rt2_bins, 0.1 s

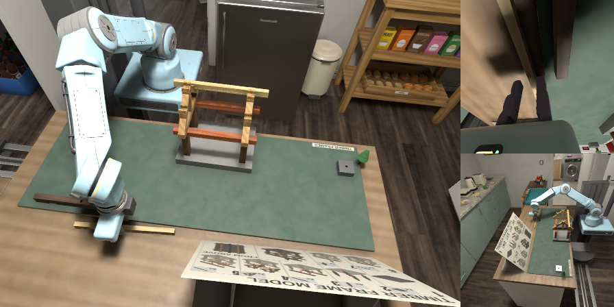R 129 -634 40, 1 0 -100, -5 100 0, 24. Camera 396 -907 727, -3 60 -80, 99 11 4

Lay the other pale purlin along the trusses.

0 128 128 126 128 128 128 167
